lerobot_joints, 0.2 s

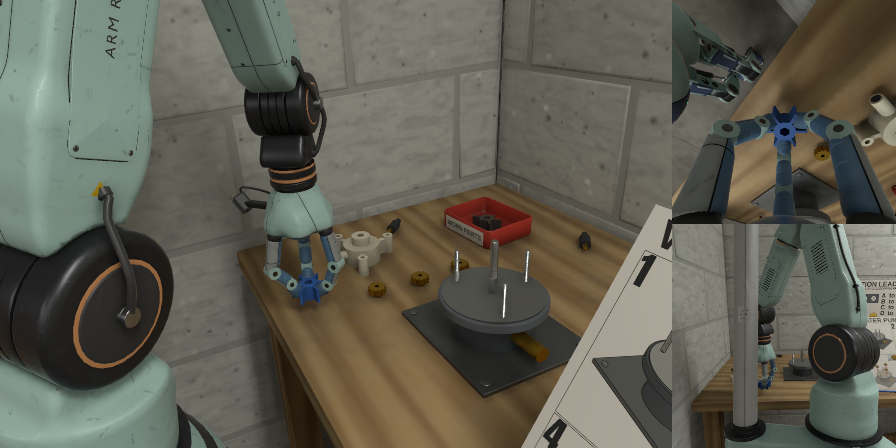R joints -52 8 138 -14 29 43, 179 246 44, 0 0 -100, 93 36 0, 19, tips 0 -16 145, 15 9 146, -16 9 146. Torso joints 264. Base. Camera 119 -375 421, 16 89 -42, 97 -21 -9
{"j1.pos": -51.5, "j2.pos": 8.3, "j3.pos": 138.3, "j4.pos": -14.0, "j5.pos": 28.7, "j6.pos": 42.6, "grip.pos": 13, "thumb_x.pos": 0.0, "thumb_y.pos": -16.2, "thumb_z.pos": 145.5, "index_x.pos": 15.4, "index_y.pos": 8.7, "index_z.pos": 146.1, "middle_x.pos": -15.5, "middle_y.pos": 9.2, "middle_z.pos": 146.0, "t1.pos": 263.5, "forward.pos": 0.0, "left.pos": 0.0, "turn_left.pos": 0.0}

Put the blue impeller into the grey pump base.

{"j1.pos": -52.1, "j2.pos": 4.6, "j3.pos": 137.0, "j4.pos": -12.1, "j5.pos": 33.7, "j6.pos": 40.9, "grip.pos": 3, "thumb_x.pos": 0.0, "thumb_y.pos": 1.9, "thumb_z.pos": 134.9, "index_x.pos": -9.5, "index_y.pos": -5.4, "index_z.pos": 129.3, "middle_x.pos": 9.3, "middle_y.pos": -5.2, "middle_z.pos": 129.3, "t1.pos": 263.5, "forward.pos": -0.2, "left.pos": -0.2, "turn_left.pos": 0.0}
